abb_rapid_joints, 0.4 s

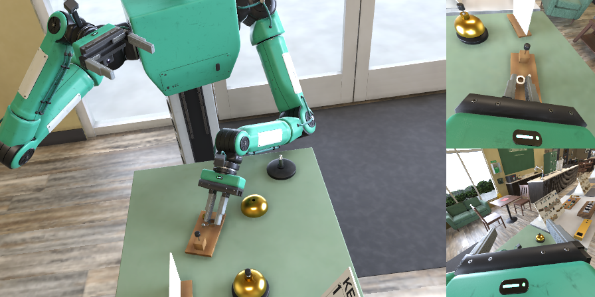R joints 62 53 -13 140 -113 76 38, 482 -222 454, 82 54 -17, 55 -84 -3, 110. L joints 35 5 -48 101 -160 67 14, 616 -135 31, 57 -54 -62, -69 -73 0, 19. Torso joints 580. Camera 1374 -256 878, -76 18 -63, 32 94 -12
T_ROB_R: MoveAbsJ [61.9,52.9,-13.0,140.2,-112.8,76.2,38.2], vmax, fine, tool0;
T_ROB_R: g_MoveTo 110.0;
T_ROB_L: MoveAbsJ [34.6,4.7,-48.2,100.9,-160.0,67.4,14.1], vmax, fine, tool0;
T_ROB_L: g_MoveTo 18.8;
Set_torso [580.0];

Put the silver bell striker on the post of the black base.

T_ROB_R: MoveAbsJ [62.0,52.9,-13.0,140.2,-112.7,76.3,38.2], vmax, fine, tool0;
T_ROB_L: MoveAbsJ [32.2,10.5,-45.6,112.3,-159.3,73.8,16.7], vmax, fine, tool0;
T_ROB_L: g_MoveTo 10.1;
